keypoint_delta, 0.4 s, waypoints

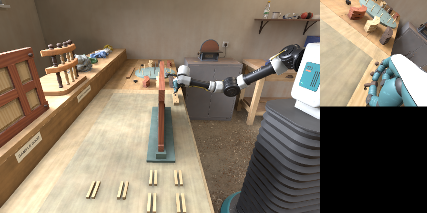R 116 498 1262, -7 99 10, -7 -10 99, 2, tips 18 34 106, 19 59 108, 6 44 68, -10 42 60, -21 41 54. Base. Camera 598, 0 44 90, 100 -1 0

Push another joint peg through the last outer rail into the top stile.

R528438431390461533394457524t500501499i500498499m500500499r500500500l500500500 B500500500
